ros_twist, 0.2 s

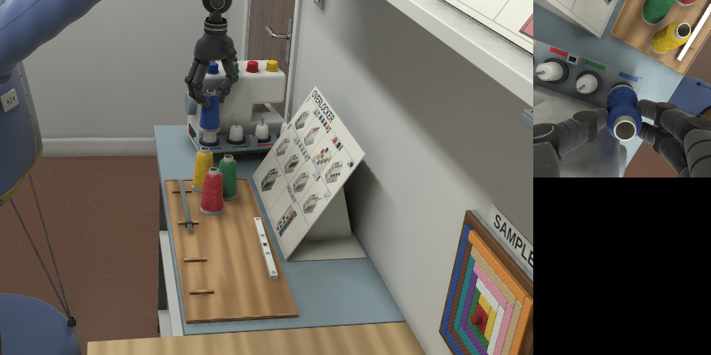R 637 125 200, -1 0 -100, -80 -60 1, 32, tips 0 -27 176, 15 26 178, -15 28 178. Base. Camera 786 -1751 905, 1 90 -45, 100 3 8

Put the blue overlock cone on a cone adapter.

twist: {linear: {x: 0.001, y: -0.001, z: -0.084}, angular: {x: 0.00, y: 0.00, z: 0.00}}
gripper: {position: 0.017}
thumb: {thumb_x: 0.000, thumb_y: 0.000, thumb_z: 0.000}
index: {index_x: 0.000, index_y: 0.000, index_z: 0.000}
middle: {middle_x: 0.000, middle_y: 0.000, middle_z: 0.000}
cmd_vel: {linear: {x: 0.000, y: 0.000}, angular: {z: 0.00}}
